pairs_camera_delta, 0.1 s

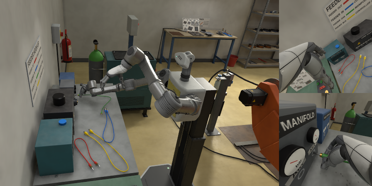R -573 25 2148, -55 77 31, -22 -50 84, 1, tips 18 39 122, 19 64 123, 7 48 68, -11 47 60. L -152 -35 1300, -9 87 48, 97 -4 25, 104, tips 9 10 133, 25 -112 135, 6 -113 135, -11 -113 131. Base. Camera 2019, 9 -87 -48

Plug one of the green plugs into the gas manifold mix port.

R: position x=-4 y=+0 z=-2 rotation rx=+0.1 ry=+0.0 rz=+0.0 grip=-1 thumb thumb_x=+3 thumb_y=+24 thumb_z=-11 index index_x=+5 index_y=-22 index_z=-13 middle middle_x=+0 middle_y=+0 middle_z=+0 ring ring_x=+0 ring_y=+0 ring_z=+0 | L: position x=+0 y=+0 z=+0 | base forward=+0 left=+0 turn_left=+0.0
